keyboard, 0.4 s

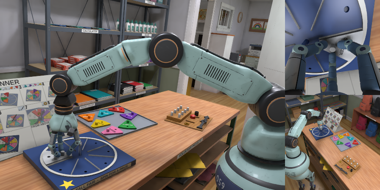R -242 451 755, -2 100 0, -100 -2 -4, 25, tips 0 -20 147, 18 10 146, -18 10 147. Base. Camera 502, 3 27 96, 100 -10 0

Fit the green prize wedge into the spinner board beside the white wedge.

> d5 r30 w10
